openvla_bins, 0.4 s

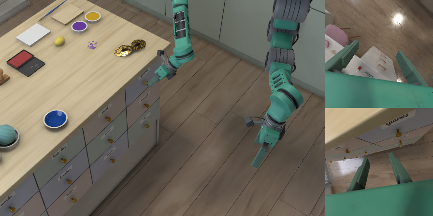R -43 -121 2126, -57 48 67, 54 -40 74, 52. L 321 148 1541, -23 72 66, 24 -61 75, 104. Base. Camera 1694, 2 -65 -76

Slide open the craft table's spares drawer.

130 127 195 142 114 163 103 128 128 128 128 128 128 255 128 128 128
